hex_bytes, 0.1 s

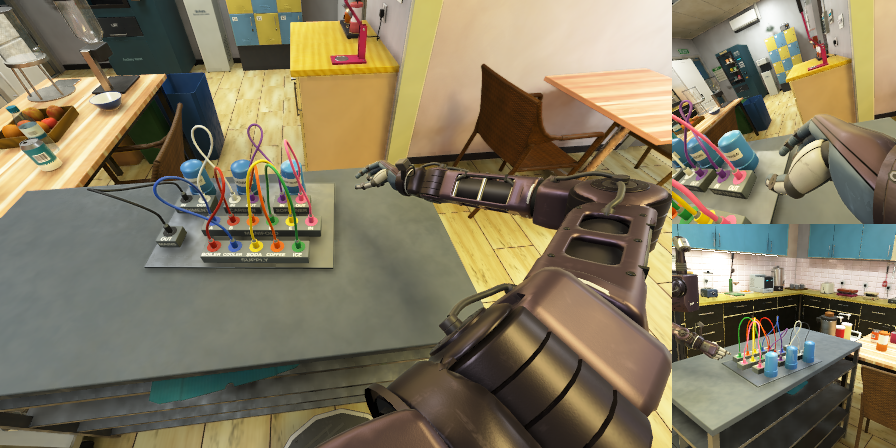R 59 442 533, -86 50 7, 8 0 100, 16, tips 13 19 104, 13 59 105, 6 37 62, -8 34 56, -18 33 50. Base. Head -36 49. Camera 586, 0 75 66, 100 0 0

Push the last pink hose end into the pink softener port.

800800800800800800CD3800800800800800800800800800800800800800800800800800800800800
